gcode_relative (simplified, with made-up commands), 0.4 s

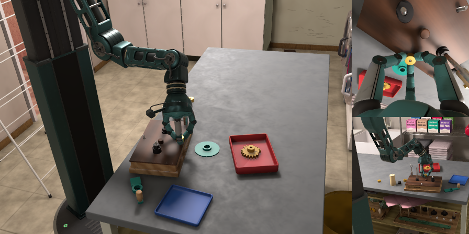R 510 29 66, 0 1 -100, -66 75 0, 20, tips 0 -19 152, 16 9 152, -15 9 151. Base. Camera 1213 -666 747, -61 59 -52, 73 68 -7

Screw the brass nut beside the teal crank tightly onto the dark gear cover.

G91 G1 X0.3 Y-0.1 Z-1.5 A-0.1 B-0.2 C-44.0 S4.9
M100 (thumb) 0.0 2.2 -1.7
M100 (index) -3.3 -2.2 -2.7
M100 (middle) 2.0 -1.1 -1.5
